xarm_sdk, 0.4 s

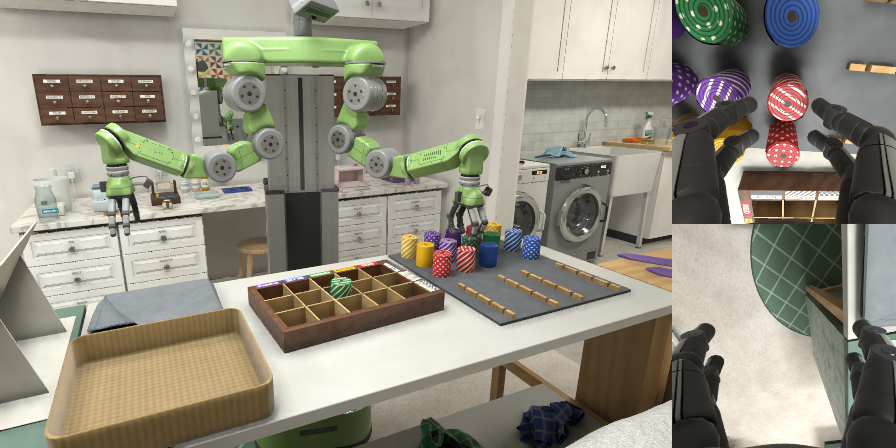R 177 -557 176, 0 0 -100, 100 1 0, 126, tips 18 -74 147, 18 74 147, -18 74 147, -18 -74 147. L 362 453 130, 0 0 -100, 97 26 0, 51, tips 19 33 146, 18 -33 146, -18 -34 147, -18 34 147. Base. Camera 1569 -197 535, -94 19 -27, 20 98 -1
right.set_servo_cartesian([177.5, -557.1, 175.5, -179.9, -0.2, 90.8])
right.set_gripper_position(850)
right.move_thumb(18.4, -73.9, 146.7)
right.move_index(18.4, 73.7, 146.7)
right.move_middle(-18.4, 73.7, 146.7)
right.move_ring(-18.4, -73.7, 146.7)
left.set_servo_cartesian([361.5, 453.3, 129.8, 180.0, 0.1, 104.8])
left.set_gripper_position(342)
left.move_thumb(18.6, 33.4, 146.5)
left.move_index(18.4, -33.4, 146.3)
left.move_middle(-18.4, -33.9, 146.8)
left.move_ring(-18.4, 33.6, 146.8)
base.move(0.0, 0.0, 0.0)

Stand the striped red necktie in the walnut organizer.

right.set_servo_cartesian([177.7, -557.7, 176.4, -179.9, -0.1, 90.8])
right.move_thumb(18.4, -73.8, 146.7)
right.move_index(18.4, 73.6, 146.7)
right.move_middle(-18.4, 73.6, 146.7)
right.move_ring(-18.4, -73.6, 146.7)
left.set_servo_cartesian([365.0, 456.7, 112.3, 180.0, 0.1, 105.3])
left.set_gripper_position(343)
left.move_thumb(18.6, 32.8, 146.5)
left.move_index(18.4, -34.2, 146.3)
left.move_ring(-18.4, 33.9, 146.9)
base.move(0.0, 0.1, 0.0)
